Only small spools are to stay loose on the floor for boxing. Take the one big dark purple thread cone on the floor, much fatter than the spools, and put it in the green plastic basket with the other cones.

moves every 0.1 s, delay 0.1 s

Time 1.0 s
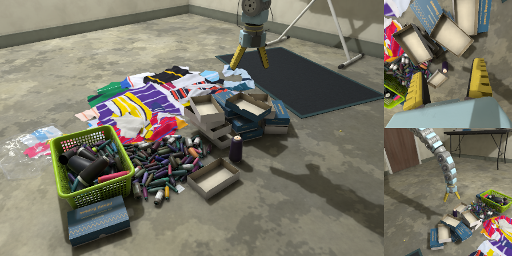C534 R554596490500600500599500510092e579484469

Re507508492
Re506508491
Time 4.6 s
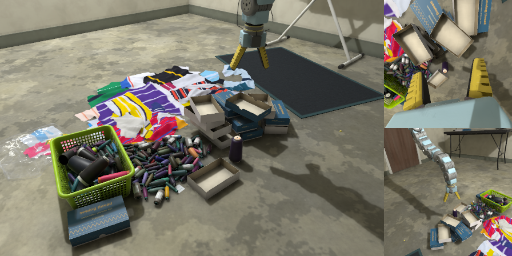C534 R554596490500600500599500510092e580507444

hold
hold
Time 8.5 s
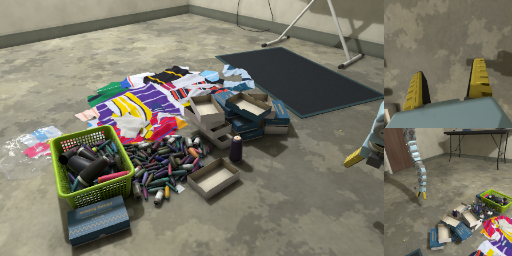C534 R631639397521595523573500432092e629529355

B502500503
B509500511
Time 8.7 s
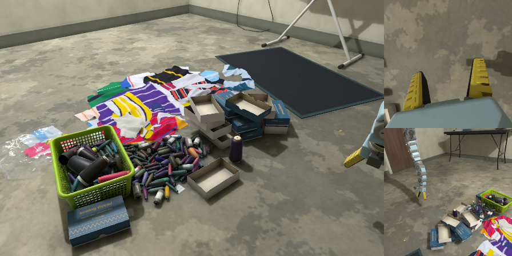C534 R631639397521595523573500432092e629529355

B519500523
B528500534
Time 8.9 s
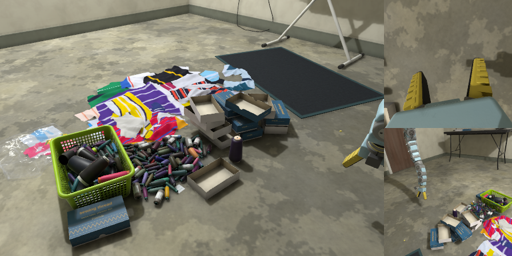C534 R629639398521595523575500434092e628529356

B536499544
B544497553
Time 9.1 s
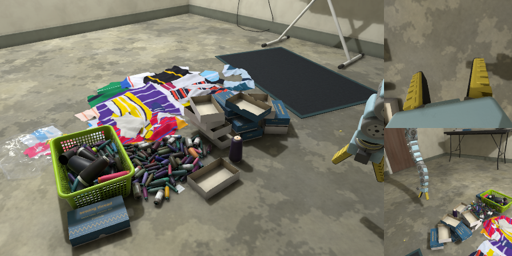C534 R622639403519595525579500438092e624529360

B552494562
B557491568
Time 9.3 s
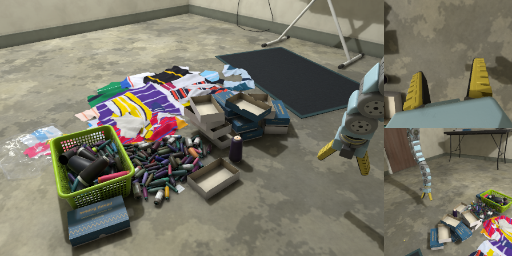C534 R613639409517595526584500445092e619529366

B561488572
B563485576
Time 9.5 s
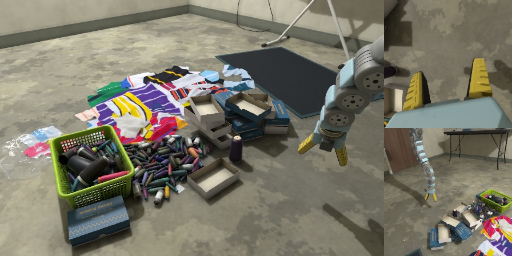C534 R600639418514595528589500454092e611529375

B563481577
B562476577
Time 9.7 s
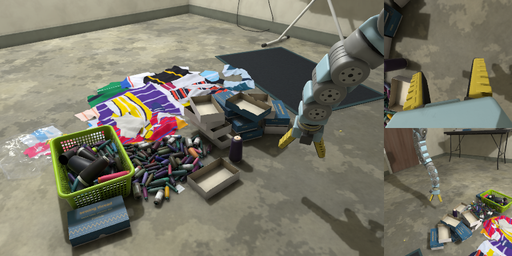C534 R586639426511595529594500465092e602529384

B559473575
B554472571
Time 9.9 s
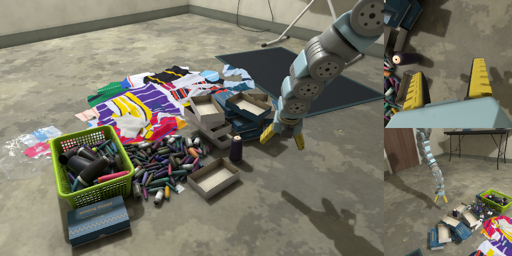C534 R573639435507595530597500477092e594529394

B547472566
B540472559
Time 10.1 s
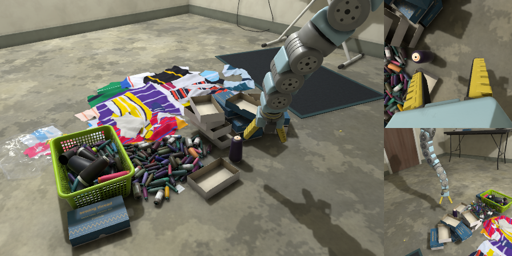C534 R561639442504595531599500487092e586529404

B533475551
B526479542
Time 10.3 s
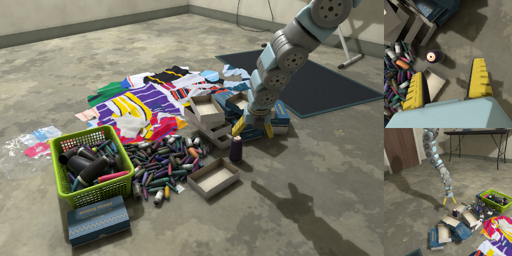C534 R552639447501595531600500496092e579529412

B519483532
B512489520
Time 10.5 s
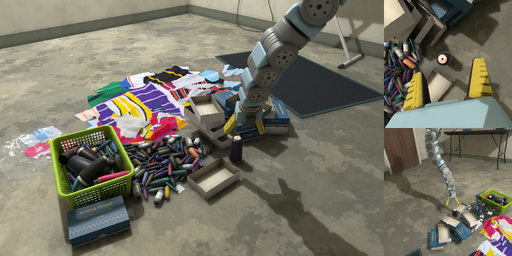C534 R546639451499595531600500502092e575529418

B505495509
hold
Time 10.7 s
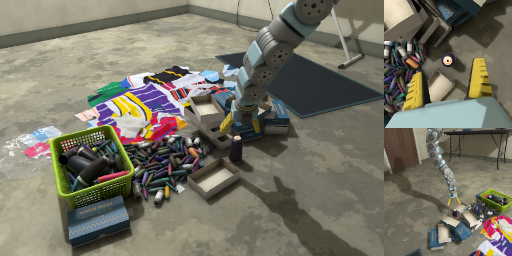C534 R544639452499595531600500504092e572529421

hold
hold
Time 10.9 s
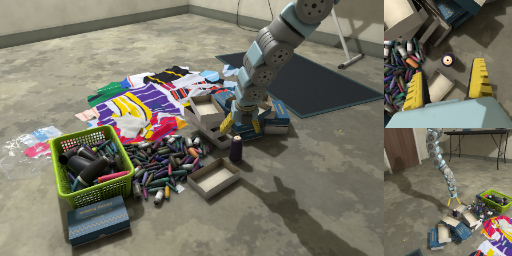C534 R544639452499595531600500505092e572529421

hold
hold
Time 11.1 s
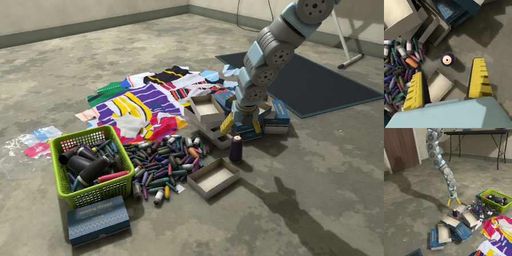C534 R544639452499595531600500504092e572529421

hold
hold
R500502500
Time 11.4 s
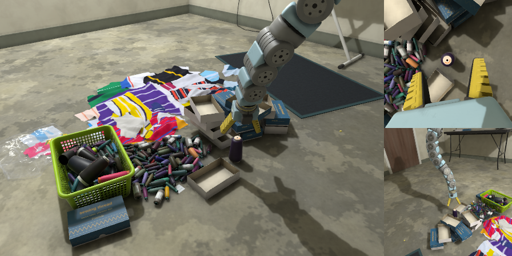C534 R544639452499595531600500504092e572529421

R500504500e500504500
R500504500e501505500
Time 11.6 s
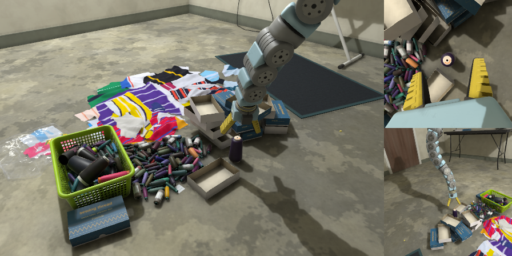C534 R544640452499595531600500505092e572529421

R500502500
hold
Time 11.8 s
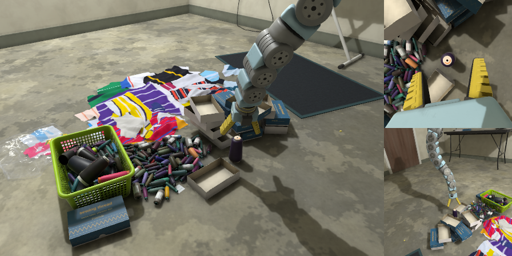C534 R544641452499595531600500504092e572530421

hold
R499510503499500500500
R500521507498500500500
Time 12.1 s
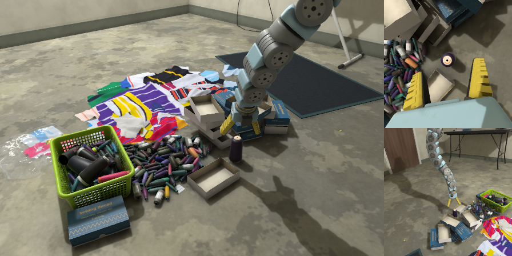C534 R544641452499595531600500505092e572530421

R497523510498500500500
R497521508498501500500
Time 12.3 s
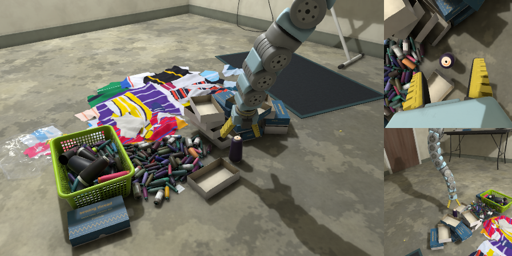C534 R545646453499595530600500505092e568533423

R500521506498501499500
R499516504498500500500
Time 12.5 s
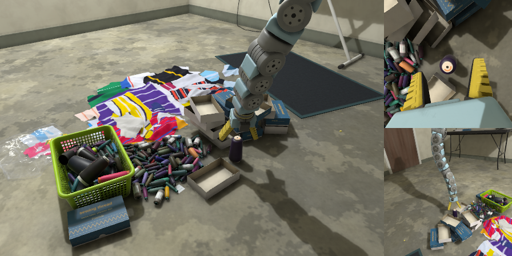C534 R544650455499596529600500504092e563535426

R499510503
R501508502498500499500
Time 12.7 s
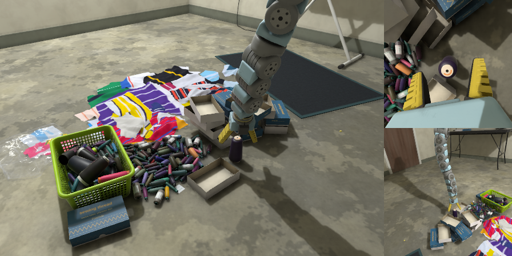C534 R543654456498596528600500504092e557537430

R502507501
R498506503
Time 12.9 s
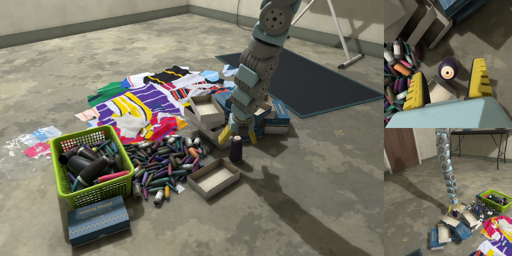C534 R544656456499596527600500504092e555537432

R499505502
hold
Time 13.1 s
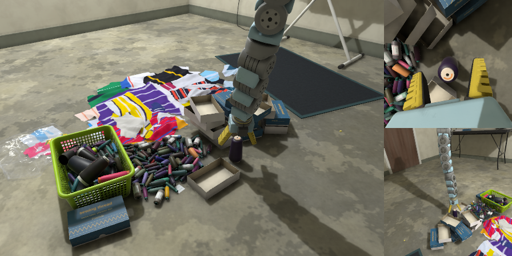C534 R543657457499596527600500504092e551538434

hold
hold
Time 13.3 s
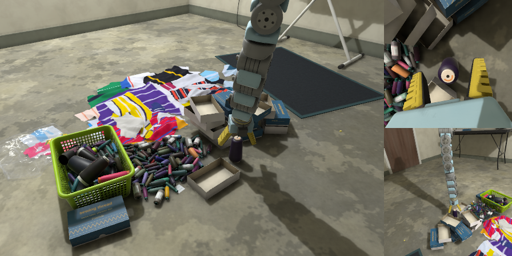C534 R544657457499596526600500504092e549538435

hold
R499501500
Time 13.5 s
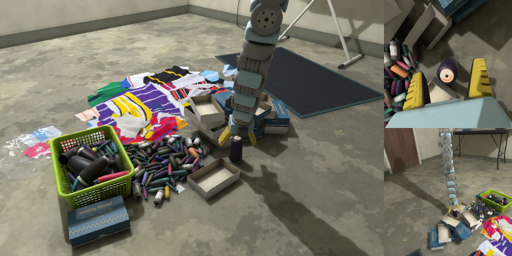C534 R544657457499596526600500504092e549538435

R500501500500500500460
R500500500500500500460
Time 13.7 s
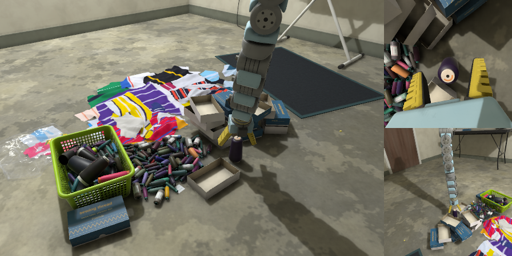C534 R543657457499596526600500504092e549538435

R500500500500500500460
R500500500500500500460
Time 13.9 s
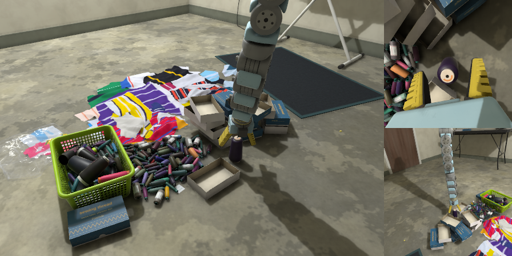C534 R544657457499596526600500504083e549538435

R500500500500500500460
R500500500500500500460
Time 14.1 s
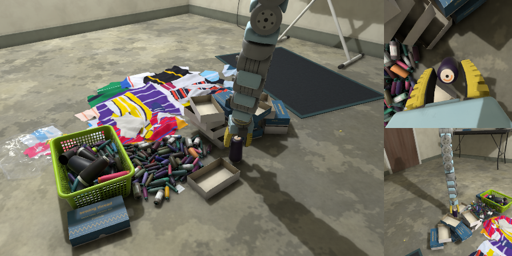C534 R544658457499596526600500504046e549538435

R500500500500500500490
R500500500500500500490
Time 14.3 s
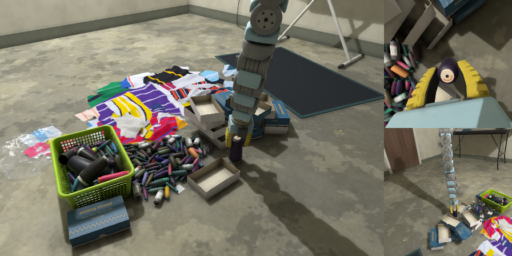C534 R544657457499597526600500504040e549538435

R500500500500500500490e497500502
R500501500500500500490e496500503
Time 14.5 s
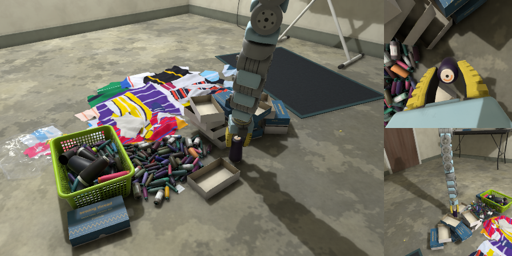C534 R544657457499597526600500504040e549538435

Re498500502
hold
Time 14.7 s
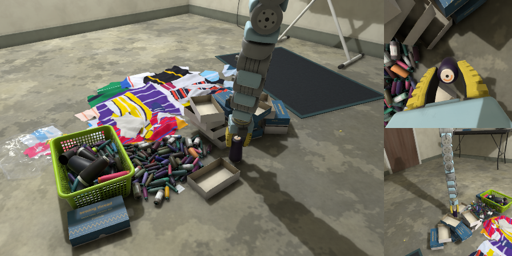C534 R544657457499597526600500504040e549538436

R500500500500500500490
R500500500500500500490
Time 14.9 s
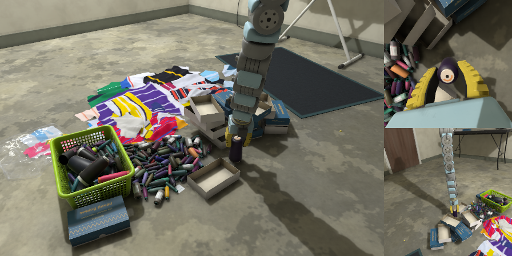C534 R544657457499596526600500504040e549538436

R500500500500500501490
hold
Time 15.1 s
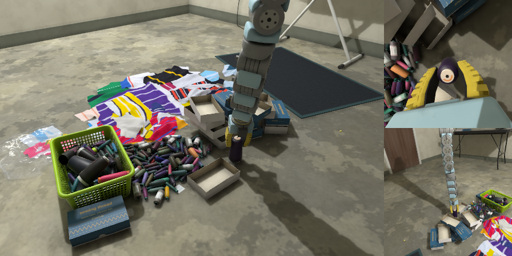C534 R544657457499596526600500504040e549538436

R500500500500500500500
hold
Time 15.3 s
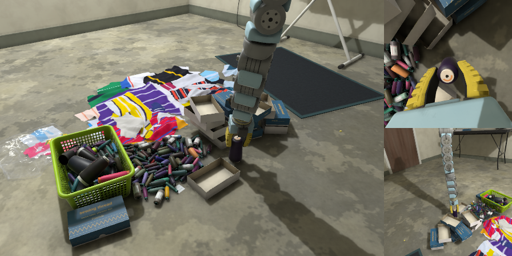C534 R544657457499596526600500504040e550538436

Re496500504
hold
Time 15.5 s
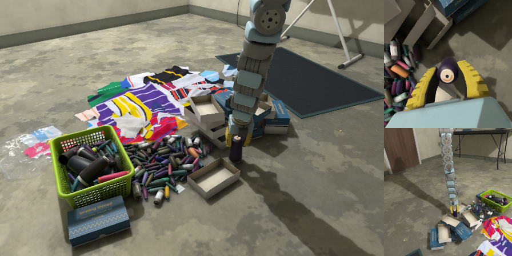C534 R544657457499597526600500504040e550538436

hold
R500500500500500500500
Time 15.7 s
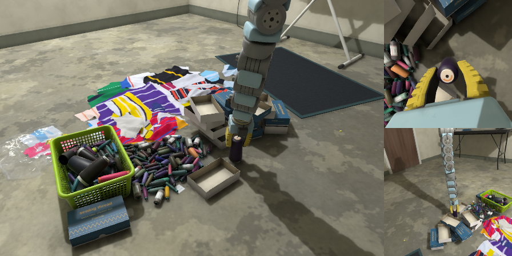C534 R544657457499597526600500504040e549538437

hold
hold
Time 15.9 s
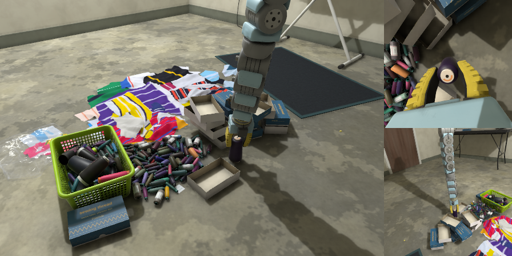C534 R544657457499597526600500504040e549538437

hold
Re499500504
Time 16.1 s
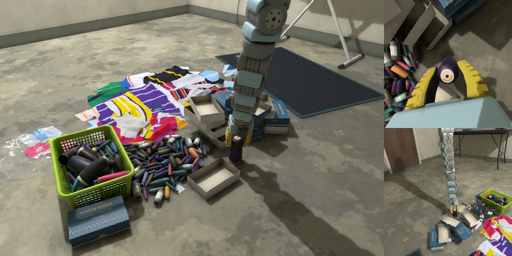C534 R544657457499597526600500504040e549538437

hold
R499499501
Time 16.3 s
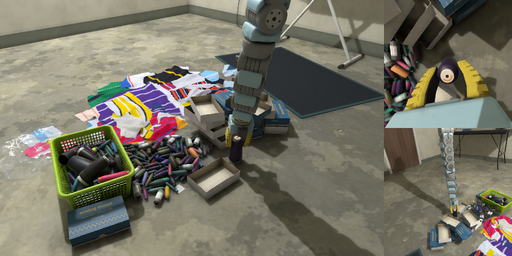C534 R544657457499597526600500504040e549538437

R499495501
R499491501500500500490
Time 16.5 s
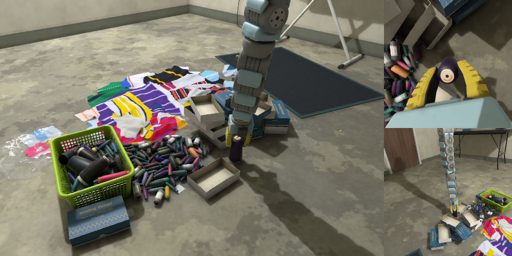C534 R544657457499597526600500504040e550538439

R502488501500500500490
R502488499500499501490e525493505
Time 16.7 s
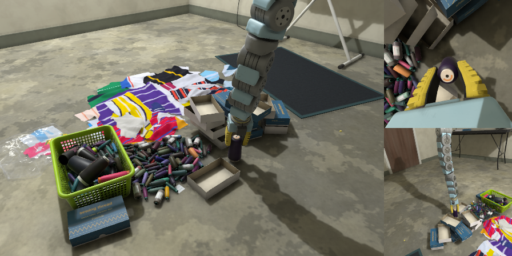C534 R543656457500597526600499503039e555537441

R501484500500500501490
R500479499
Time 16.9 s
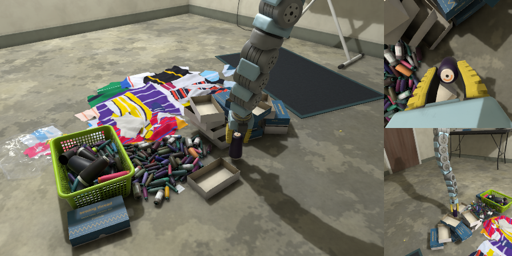C534 R543653457499597526600500504039e561536442

R501477501
R500477501
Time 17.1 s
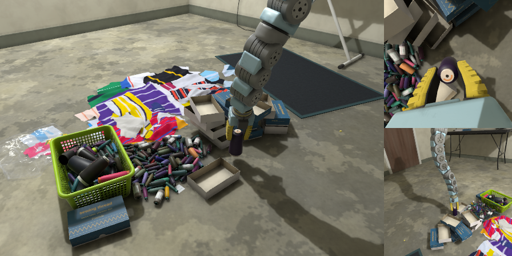C534 R543648457499597526600500503039e566533445

R495473497498499502500
R491468494496499505500
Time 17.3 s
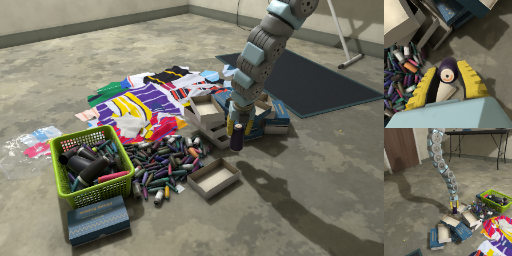C534 R543643457499597525600500503039e571530447

R486466491495499507500
R478466486494499508500
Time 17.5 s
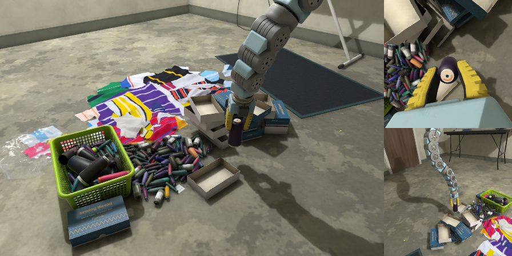C534 R541635455496597522600503504039e576526451

R468469480494498508500
R463474478494498508500
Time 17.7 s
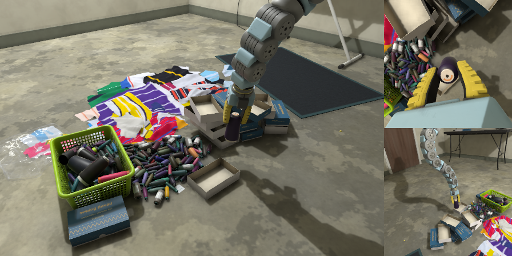C534 R537628452490598518599509505039e580522454

R462479476493499508500
R460480474493499509500
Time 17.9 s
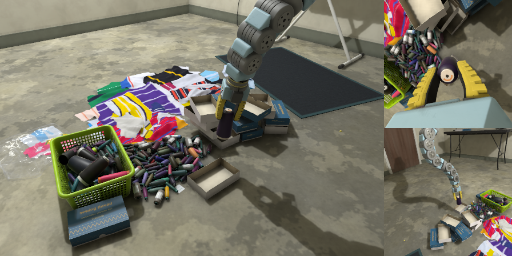C534 R529622448485598514599515506039e579520455

R461481475493499508500
R461480475493499508500
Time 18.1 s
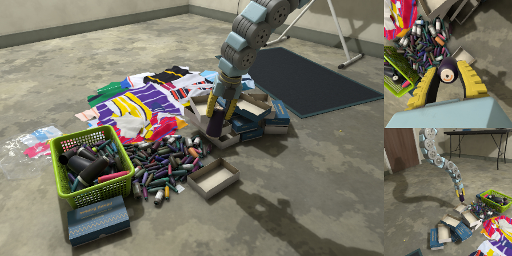C534 R521617442478597509598521505039e577520455

R463481477494499508500
R472486481495499506500
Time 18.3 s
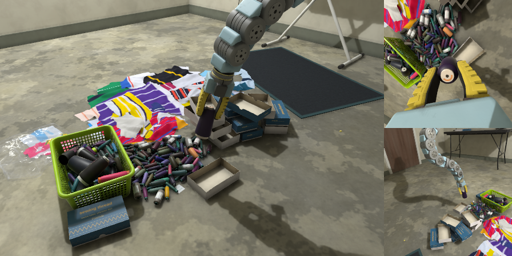C534 R512613437473596503596527505039e573519455

R483491488497499504500e495500497
R494496496e499500498
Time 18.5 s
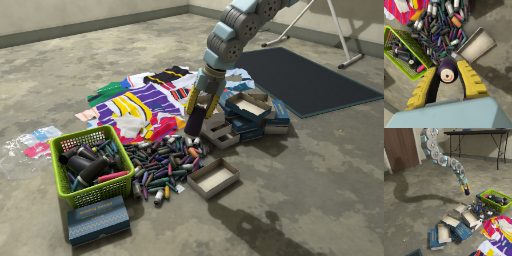C534 R505609432468595499595532504039e570519454

R500499499499500500500e501500500
hold
